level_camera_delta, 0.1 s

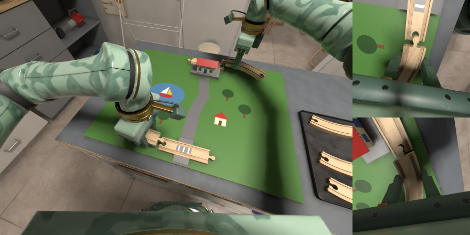R 245 344 475, 2 100 1, 48 -2 88, 40. L -77 346 158, 0 100 -1, -38 0 -92, 39. Base. Camera 1215, 0 85 53, 100 0 0

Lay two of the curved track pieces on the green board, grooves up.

R500510500500500500460 L500510500500500500490 B500500500
